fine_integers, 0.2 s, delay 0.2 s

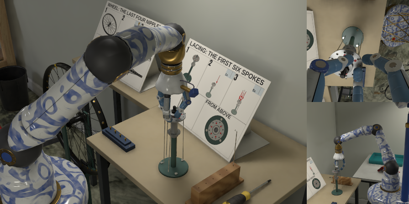R 507 -59 1050, 1 0 -100, -87 50 -1, 19, tips 0 -17 146, 15 8 147, -15 9 146. Base. Camera -248 -855 1778, 55 64 -53, 75 -66 -1
50659,-5903,105015,-15654,27137,-80,1851,0,-1726,14637,1484,845,14686,-1501,886,14650,0,0,0

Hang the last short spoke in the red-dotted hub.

53048,-9066,108941,-15647,27144,-79,1846,0,-1696,14635,1492,862,14683,-1474,858,14659,26,-8,0
